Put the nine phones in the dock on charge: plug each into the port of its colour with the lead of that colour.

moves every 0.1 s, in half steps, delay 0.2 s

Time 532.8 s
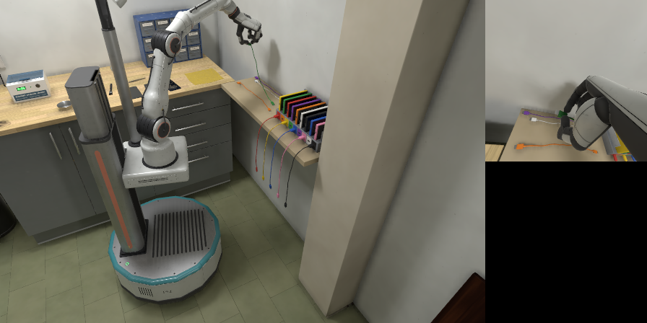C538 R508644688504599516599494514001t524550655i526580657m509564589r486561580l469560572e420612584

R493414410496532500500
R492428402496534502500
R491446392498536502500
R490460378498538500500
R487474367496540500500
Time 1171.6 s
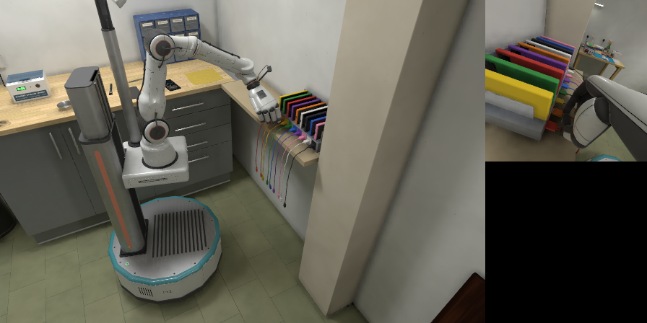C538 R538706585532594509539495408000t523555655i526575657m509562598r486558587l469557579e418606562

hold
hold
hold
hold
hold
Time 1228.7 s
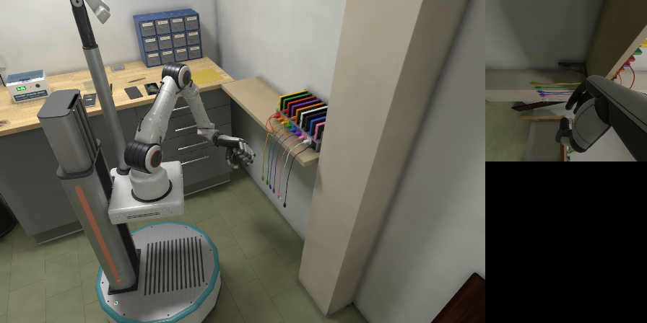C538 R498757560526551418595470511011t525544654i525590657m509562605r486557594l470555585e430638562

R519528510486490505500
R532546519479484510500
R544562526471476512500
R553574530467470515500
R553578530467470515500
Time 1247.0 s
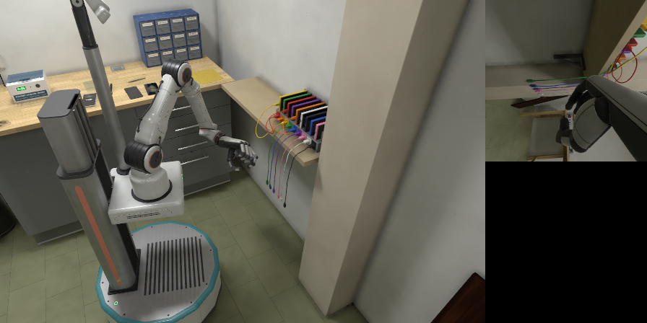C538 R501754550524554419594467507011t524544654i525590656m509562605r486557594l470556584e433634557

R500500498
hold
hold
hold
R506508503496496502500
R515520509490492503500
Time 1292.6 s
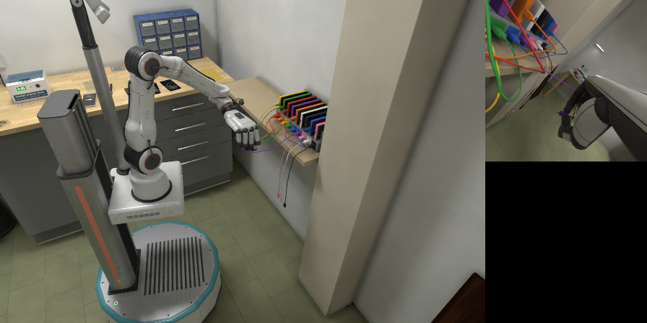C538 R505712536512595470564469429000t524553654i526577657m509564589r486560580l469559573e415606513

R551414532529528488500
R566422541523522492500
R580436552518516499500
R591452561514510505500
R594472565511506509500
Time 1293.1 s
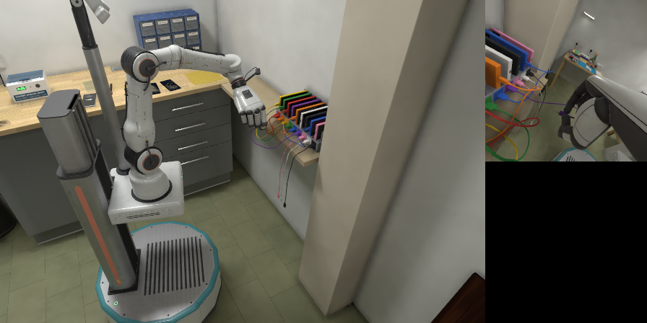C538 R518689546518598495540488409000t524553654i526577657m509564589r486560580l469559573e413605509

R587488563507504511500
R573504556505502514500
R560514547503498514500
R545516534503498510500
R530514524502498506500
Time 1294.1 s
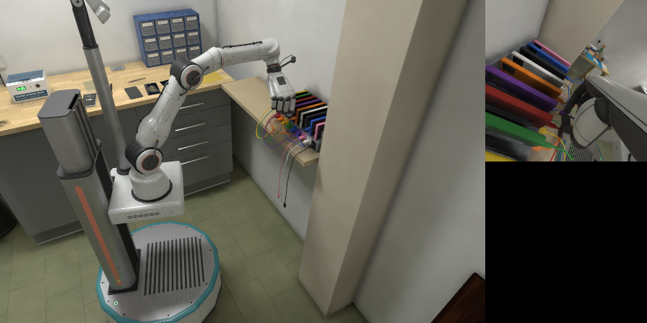C538 R545688569502600502536501407000t524553654i526577657m509564589r486560580l469559573e446624533

hold
hold
R502498500496500498500
R504500502494498497500
R506502503492498497500
R508502501490498495500
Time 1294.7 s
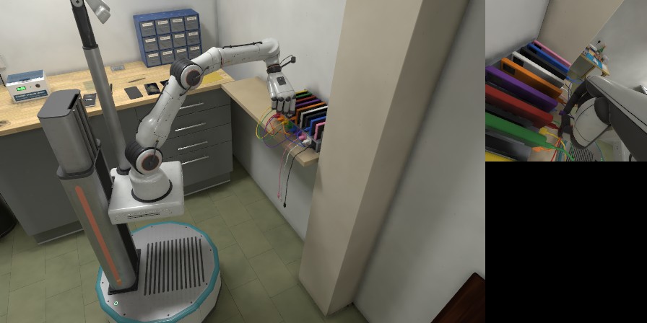C538 R545688569502600501536500407000t524553654i526577657m509564589r486561580l469559572e446624533

R506502502490498495500
R504502502492498497500
R502500500496498498500
hold
hold
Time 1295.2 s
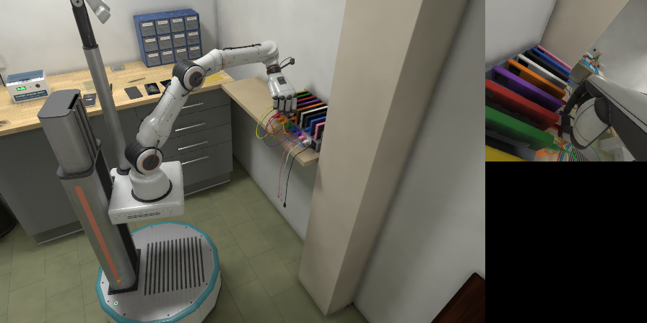C538 R548689570506600492538491408000t524553654i526577657m509564589r486561580l469559572e448627536

hold
hold
hold
hold
hold
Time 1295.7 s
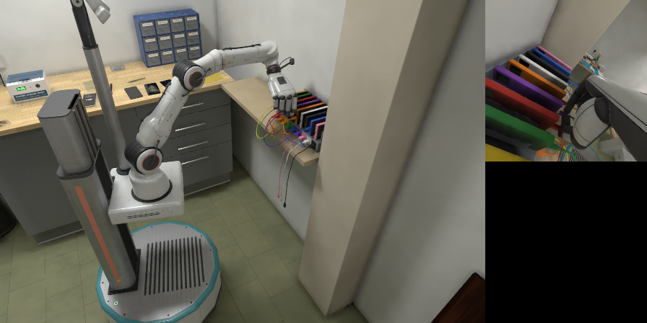C538 R548689570506599492539490408000t524553654i526577657m509564589r486561580l469559572e448627537

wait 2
R502498498502500500500
R504498498504500502500
R504498498504500504500
R502498498504500504500
R502498500
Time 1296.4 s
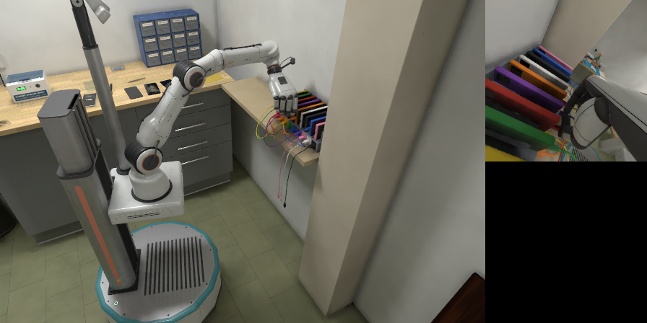C538 R548689570505600494539492408000t524553654i526577657m509564589r486561580l469559572e448627536

R502498500502500500500
hold
hold
hold
R500500498
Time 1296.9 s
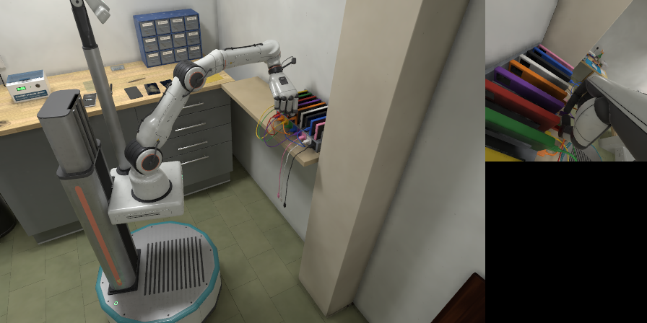C538 R549689570504600496539494408000t523553654i526577657m509564589r486561580l469559572e449627536

R498500498
hold
hold
R498500498
hold
hold
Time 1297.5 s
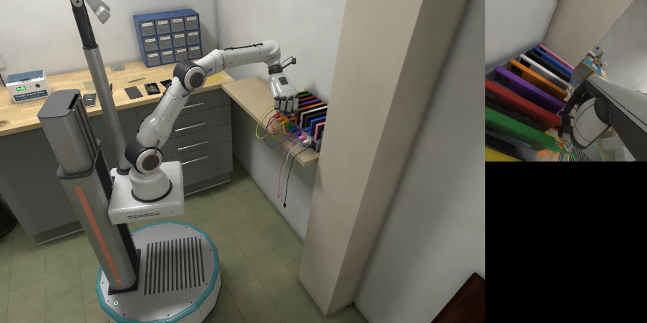C538 R549689570504600496539494408000t524553654i526577657m509564589r486561580l469559572e448627536

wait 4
R500500500t504513494
R502500500
R502500500
hold
hold
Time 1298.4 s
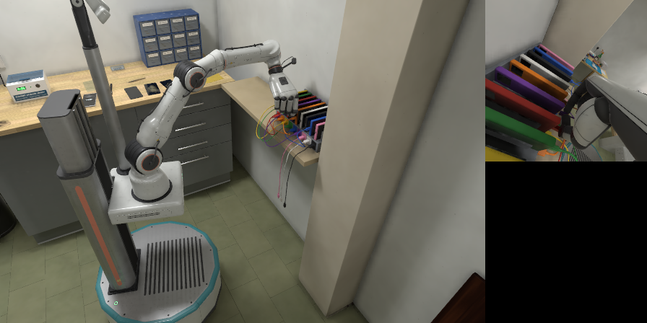C538 R549689570504600496539495408000t524553654i526577657m509564589r486561580l469559572e449627536

hold
hold
R502500500t506518491i504483490
R504500502t506519490i504482489
R506500502t506520489i504481488
R506502502t506520490
R504502502
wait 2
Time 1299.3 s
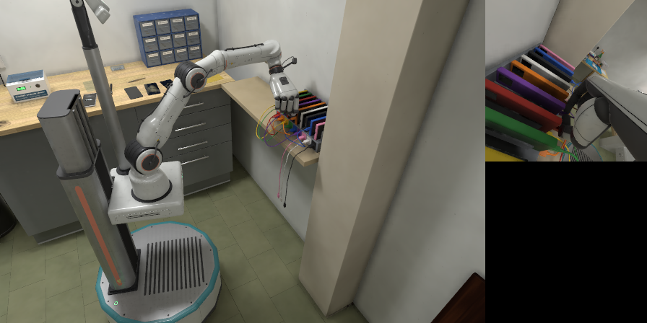C538 R549689570504600496539495408000t524554654i527577657m509564589r486561580l469559572e449628536

hold
hold
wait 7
R504502502
R508502503
R510502505
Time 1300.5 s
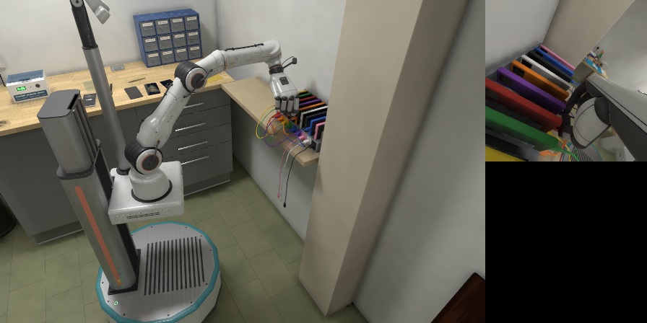C538 R549689571504600496538495408000t524554654i527577657m509564589r486561580l469559572e450628537

R510502505
hold
Rt505519490i504480487
hold
hold
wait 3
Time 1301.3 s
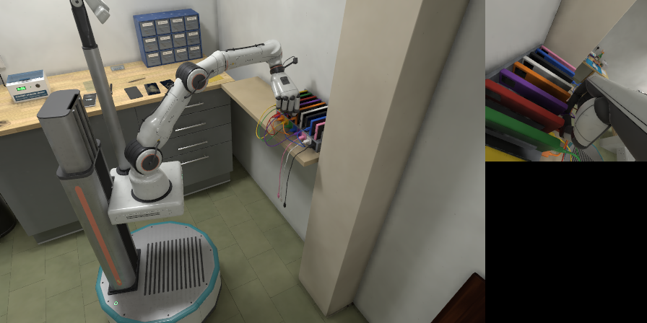C538 R551689571505600496538495408000t521554654i526578657m509564589r486561580l469559572e451629537

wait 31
R504504500500500498500
R504506500502500496500
hold
hold
hold
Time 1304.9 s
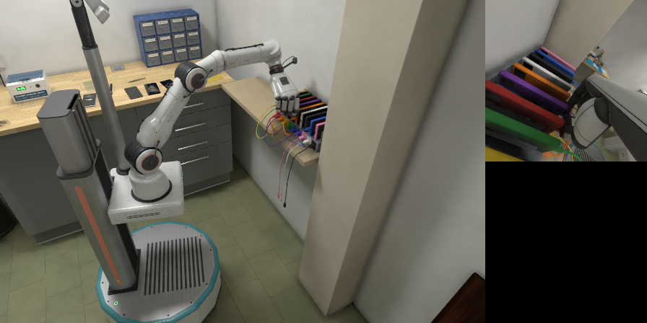C538 R551689571507600497538495408000t521554654i526577657m509564589r486561580l469559572e450628537

hold
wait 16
R504504500t506516492i503483490
Rt502506498i501493497
R502502500t499499500i499500500
R500500500i497502500
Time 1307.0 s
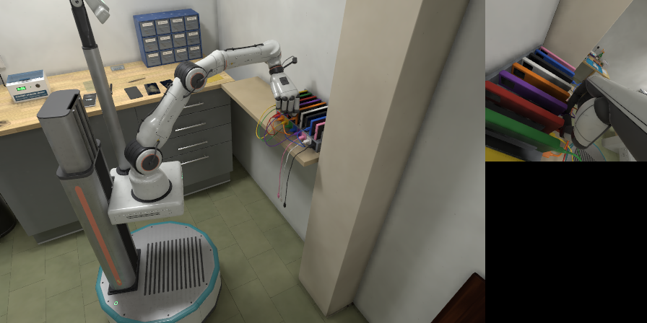C538 R551689571507600497538495408000t522554654i527577657m509564589r486561580l469559572e449628537

R498498500t500497500i499502500
R496496498t501497500i499502499
R494494497t502495500i499505499m500499502r500499501l500499501
R492490495502500498500t503494501i499505499m500499507r500500505l501498505
R485490491503498492500t503497501i500503500m500499508r500498505l500498504
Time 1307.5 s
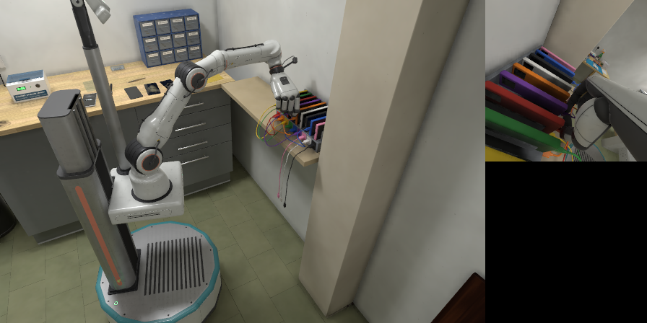C538 R551689571506600497538495408000t520552654i526580658m509564589r486561580l469559572e449628537

R479494488507498485500t502500501m500500509r500498510l501498508
R475498488509498483500t501502500m499502506
R477500490509500485500m499500503r500499507l501500504
R485498493505500492500m500500503l501500502
Rr500499502l500500502
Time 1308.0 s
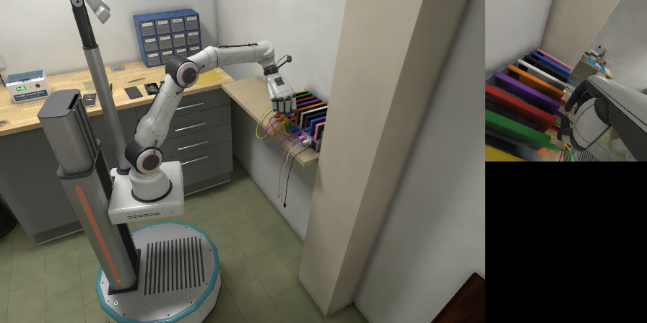C538 R547688570515599502539496408004t524548655i526585657m509563600r486558590l469556581e441620531

Rm500500503r500500502l500500502
Rr500500501l500500502
Rm500499502
Rm500499502l501499501
hold
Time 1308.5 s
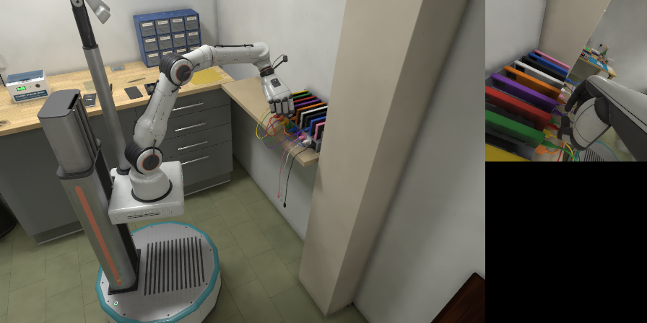C538 R546688569519598504539496408003t524549654i526585657m509563604r486557594l469556584e438617529

hold
R498504496502500496500
R496510494503500494500
R494512495505500492500
R496512496505500492500
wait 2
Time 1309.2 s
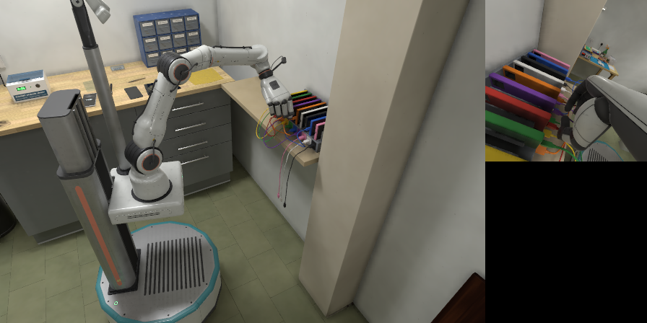C538 R546690569522597506539497408002t524549654i526585657m509562605r486557594l470555585e436616527

hold
R498500496t500502500i500497499
Rt500504500i500495499
Rt500504500i500495500
Rt500504500i500495500
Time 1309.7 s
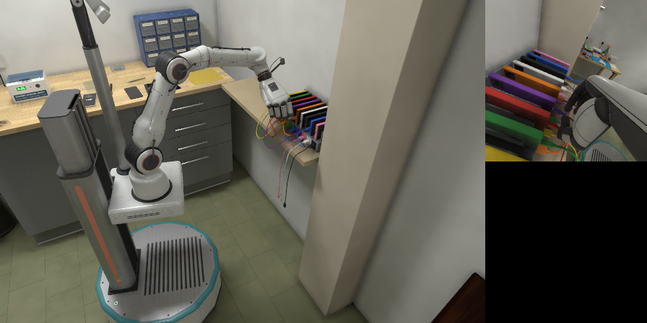C538 R546691569524597507539497408001t524550654i526583657m509562605r486557594l470555585e435615527

Rt500503500i501495500
Rt500503500i501494500
Rt500504500i501494500
Rt500504500i501494499
Rt500504500i501494498
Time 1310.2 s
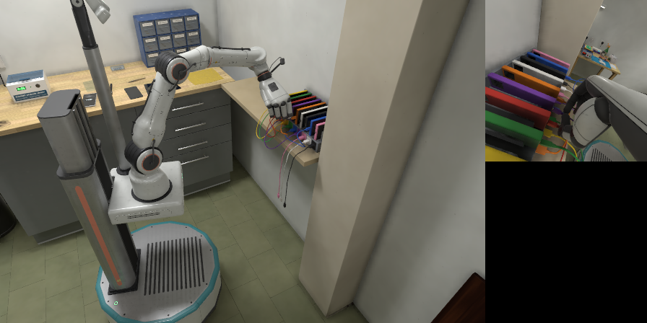C538 R546691569524597507539497408000t525555655i526577658m509562605r486557594l470555585e435615527

Rt500505500
Rt500501499i500498499
Rt500504497i501494496m500500498r500500498l500501498
Rt501508495i502490494m500499495r500500496l501500496
R500496500498500502500t501510495i502489494r500500496l501501496
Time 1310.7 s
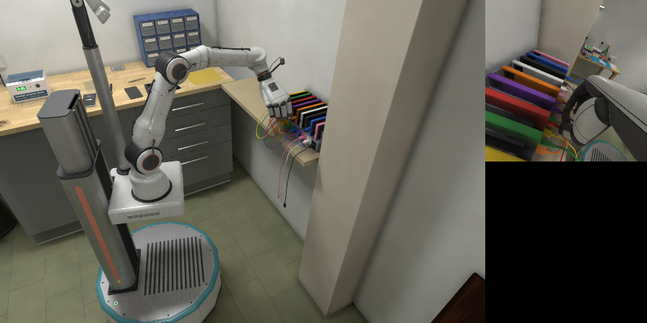C538 R546691569524597507539497408000t525557655i527575658m509562605r486557594l470555585e435615527

R502492500497500506500m500500495r500500496l501501496
R502488502497500508500m500500495r500500496l501501496
R504488500497500508500r500500496
Rm500500496r500501496l500501497
Rm500500496r499501496l500501497
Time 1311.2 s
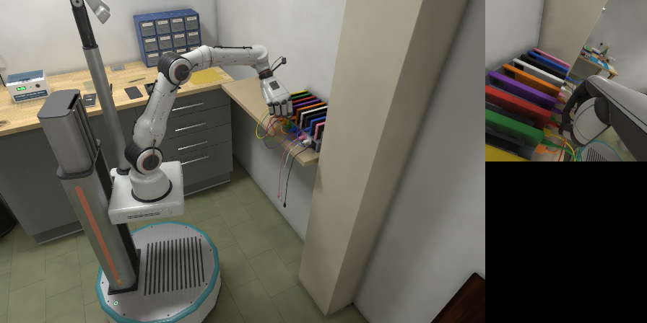C538 R545690569520598505539497408000t525557655i527574658m509561597r486557587l470557578e437617528

Rm500500496r499501496l500501497
Rm500500496r499501496l500501497
Rm500501497
Rr500502498l500501498
Rm500502498
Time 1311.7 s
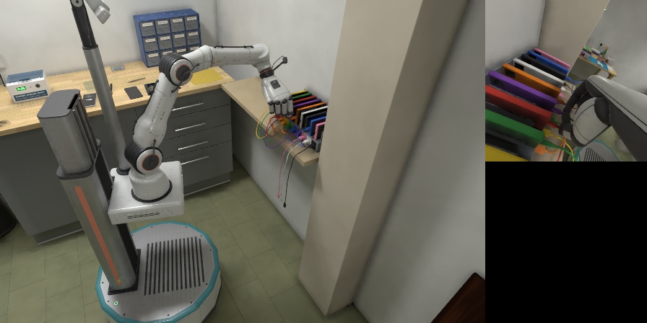C538 R545690569518598504539497408000t524557655i527574658m509561591r486558581l469558574e438617529

hold
Rr499502499
R504496500
R508496501
R510494501
R510494501
R510494501
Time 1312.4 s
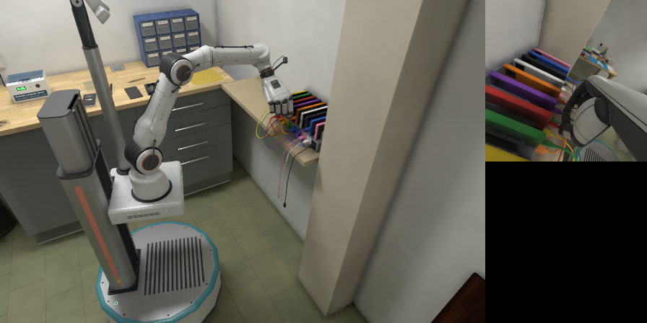C538 R546690569518598504539497408000t524557655i527574658m509564589r485561580l469559572e438618529

hold
hold
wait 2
R500498498t503508495i502491494m500500501r500500501l500500501
R496498496t503501497i501499496m500497505r500498506l501499502
R496496496t502492500i499509498m500496511r501496512l501498506
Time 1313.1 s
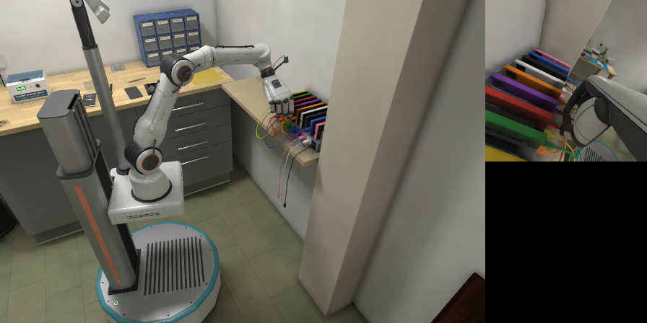C538 R547689569518598504539497408000t522557655i527575658m509564589r485561580l469559572e439618529

Rt501490500i498512499m500499510r500498507l501497507
R498492496i498511501m500501507
R498492496i499505501m500501504r500500503
R496486496m500500503r500500503l500500502
R494482497m499500503r500500503l501500502
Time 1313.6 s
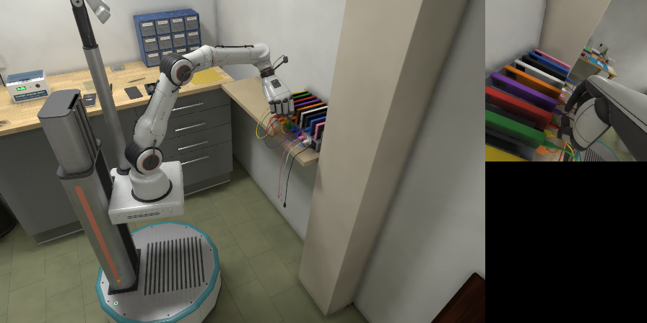C538 R546689569519598504539497408004t524548655i525585656m509561600r486558589l469556580e438618529

R494484495m499501503r500500503l501500502
R491488493l501500502
R485488487l500500502
R476482480t500497500i499502500l500500502
R463480465498502498500m500500501
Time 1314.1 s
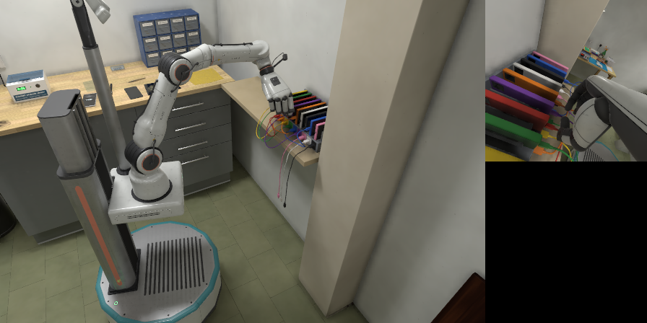C538 R545686569519598504539497408006t524547655i525587657m509561605r486558594l470556583e437617528

R450484452498504496500
R435494439496502496500
R424506430494500498500
R418522424490500501500
R413538423488498503500
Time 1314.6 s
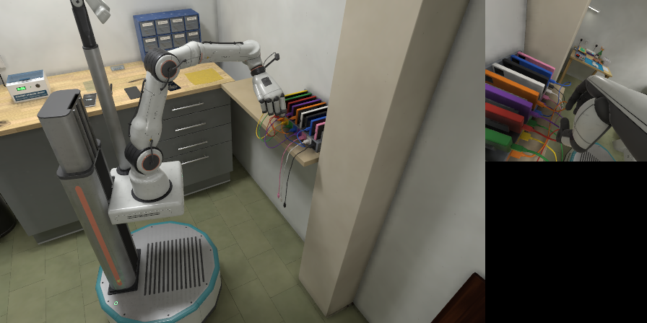C538 R534683558521598503538494408010t524544655i525589657m509562606r486558594l469556584e426609519

R418554430482492505500
R427566442479486508500
R442576453473480512500
R457580461469476515500
R471586470463472517500
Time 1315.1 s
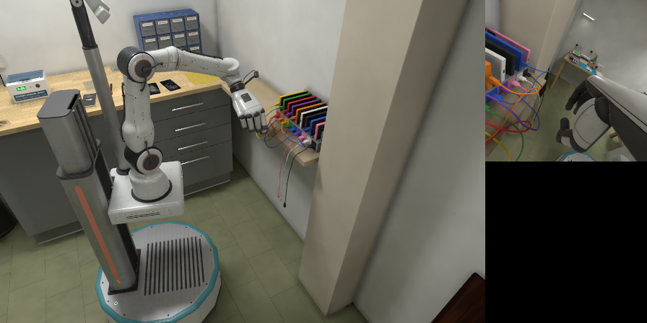C538 R513695539520598492544484412010t524544655i525589657m509562606r486558594l469556584e410604506

R482592477459468517500
R495592482459466517500
R499594484459464519500
R501594488457464520500
R503594490457462518500
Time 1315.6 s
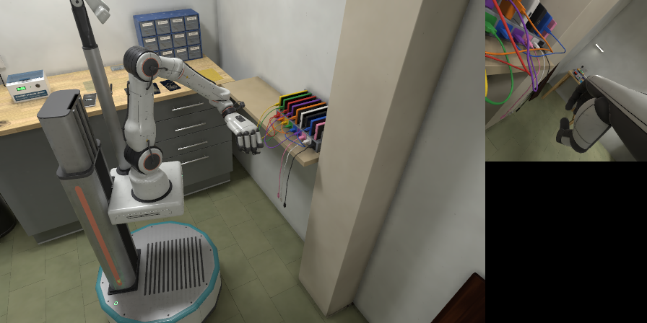C538 R506718530513592463569465437010t524544655i525589657m509562606r486558594l469556584e416606513

R507592493457462518500
R512588495459464517500
R516582499463466517500
R518570503469470515500
R518556505475476510500
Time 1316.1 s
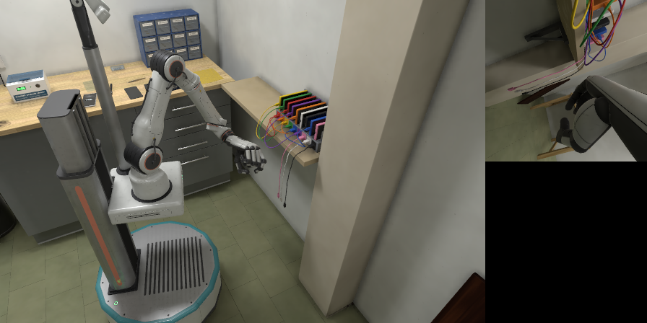C538 R509742526516572433590462481010t524544655i525589657m509562606r486558594l469556584e432617533

R518542505481480508500
R514528503486486505500
R508516499492492503500
R502506500498496502500
hold
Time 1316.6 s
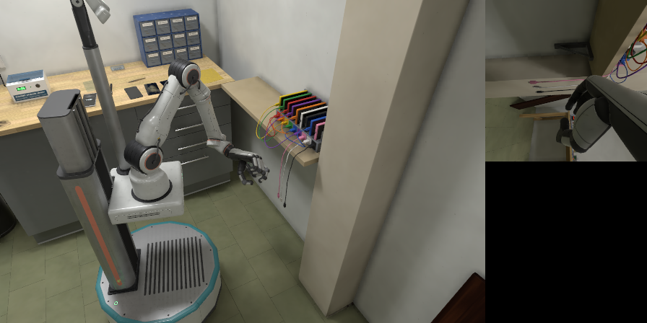C538 R514756527525556421595470509010t524544655i525589657m509562606r486558594l469556584e443629545

hold
hold
hold
R506508502496496500500
R515520509490492503500
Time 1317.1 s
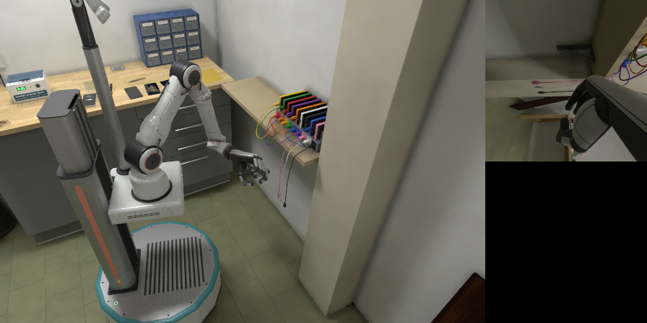C538 R514757527526556421595471511010t524544655i525589657m509562606r486558594l469556584e443630545

R528538518485486507500
R540554527477478510500
R551568532471472512500
R557576537467470515500
R553572536469472515500
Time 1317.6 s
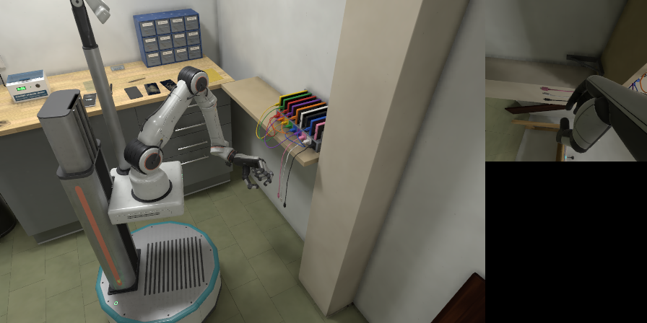C538 R522766532533545417594479526010t524544655i525589657m509562606r486558594l469556584e449639551

R547564530473474512500
R534544519483480507500
R519526510490486505500
R508510505
hold
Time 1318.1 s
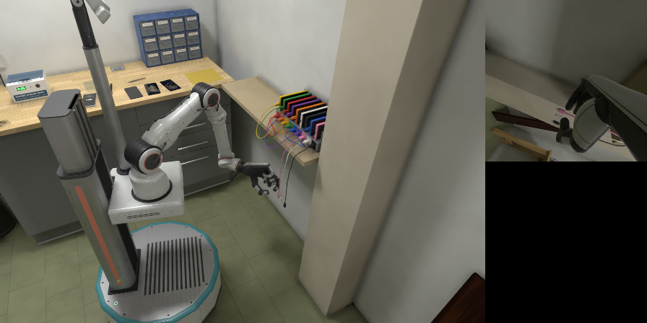C538 R535781540546528416588498548010t524544655i525589657m509562606r486558594l469556584e459659557

R500498500502498500500
hold
hold
hold
hold
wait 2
